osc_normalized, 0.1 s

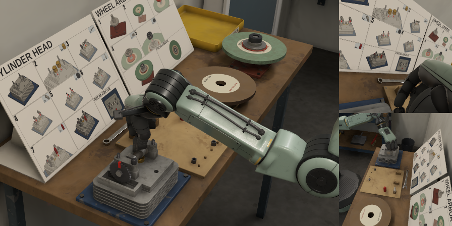R 660 171 115, 7 -3 -100, 90 -44 8, 6, tips 24 39 129, 25 76 131, 8 53 90, -13 48 80. Camera -162 905 918, 59 -60 -55, -69 -72 5

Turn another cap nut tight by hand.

[0.023, -0.048, 0.001, 0.000, 0.000, -0.002, 0.92, 0.000, 0.000, 0.000, 0.001, -0.007, 0.001, 0.000, 0.000, 0.000, 0.000, 0.000, 0.000]
